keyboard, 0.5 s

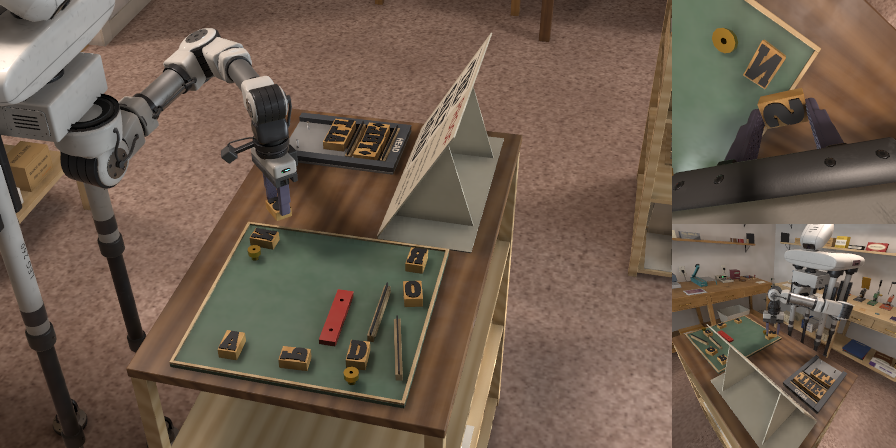R -170 1142 1551, 1 100 -1, -48 1 88, 49. Base. Camera 1226, -3 61 79, 100 5 0

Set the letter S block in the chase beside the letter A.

> d57 f3 w154 q25 x9
